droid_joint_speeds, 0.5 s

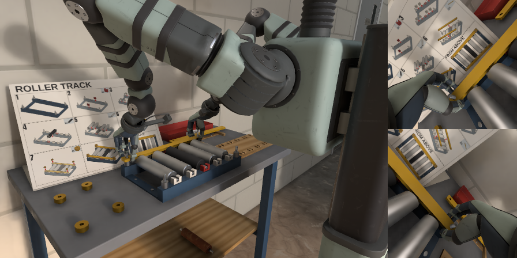R joints 122 5 46 121 52 25 19, 457 -58 56, -1 0 -100, 100 0 -1, 23, tips 13 21 104, 21 56 106, 6 57 106, -8 36 47. L joints 131 40 27 129 35 30 -20, 459 229 59, -1 0 -100, -100 0 1, 23, tips 13 -21 105, 20 -57 105, 4 -57 105, -8 -36 47. Torso joints 713. Base. Camera -191 614 375, 67 -68 -29, -71 -71 2

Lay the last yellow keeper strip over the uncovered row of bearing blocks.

[0.09, 0.03, 0.04, 0.03, 0.01, -0.08, 0.00, 0.60, 0.000, -0.011, 0.000, -0.001, 0.010, -0.001, 0.000, 0.010, -0.001, 0.000, -0.004, 0.014, 0.11, 0.00, 0.01, 0.04, 0.06, -0.08, 0.05, 0.61, 0.000, 0.010, 0.000, 0.000, -0.009, 0.000, 0.002, -0.007, 0.000, 0.000, 0.004, 0.015, 0.000, 0.000, 0.000, 0.000]
